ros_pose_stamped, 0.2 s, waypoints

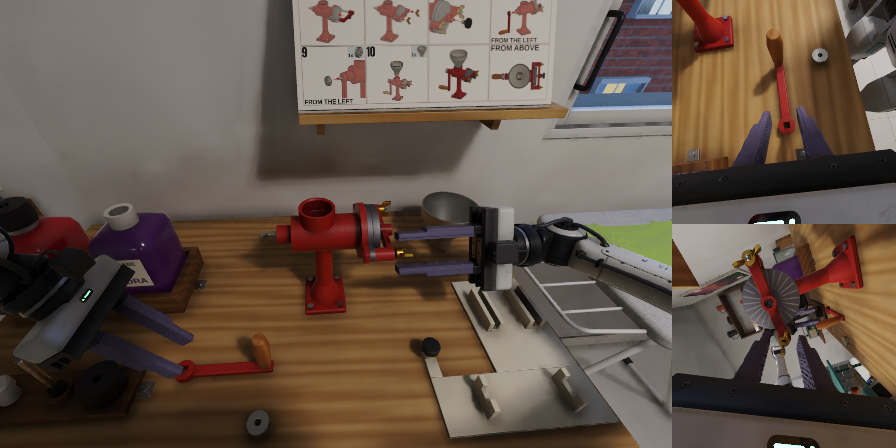R 479 -147 162, 1 100 0, -50 0 -87, 42. L 408 208 54, -1 -53 -85, -100 3 0, 40. Base. Head -6 38. Camera 156 -9 479, 79 -8 -61, -10 -100 0
right_pose: {position: {x: 0.4788, y: -0.1475, z: 0.1621}, orientation: {x: -0.682, y: 0.186, z: 0.181, w: 0.684}}
right_gripper: {position: 0.0417}
left_pose: {position: {x: 0.4080, y: 0.2081, z: 0.0544}, orientation: {x: 0.669, y: -0.690, z: 0.192, w: 0.196}}
left_gripper: {position: 0.0397}
base: {forward: 0.0000, left: 0.0000, turn_left: 0.000}
head: {pan: -0.099, tilt: 0.660}

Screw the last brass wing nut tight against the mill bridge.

right_pose: {position: {x: 0.4821, y: -0.1538, z: 0.1671}, orientation: {x: -0.682, y: 0.187, z: 0.180, w: 0.684}}
left_pose: {position: {x: 0.4076, y: 0.2041, z: 0.0459}, orientation: {x: 0.669, y: -0.690, z: 0.192, w: 0.196}}
head: {pan: -0.099, tilt: 0.662}
